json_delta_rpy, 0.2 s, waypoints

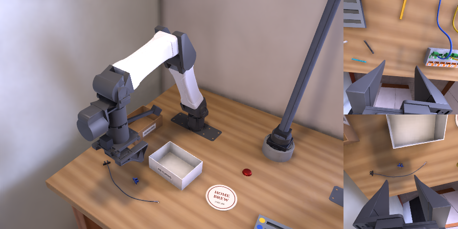R 398 -293 118, 1 3 -100, 3 100 3, 65. L 398 294 110, -2 3 -100, 0 100 3, 75. Camera 823 177 737, -63 -49 -61, -62 78 1

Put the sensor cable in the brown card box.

{"right": {"position": {"x": 1.5, "y": 3.2, "z": -0.1}, "rotation": {"roll": 0.1, "pitch": -0.2, "yaw": -4.2}, "grip": 0.78}}
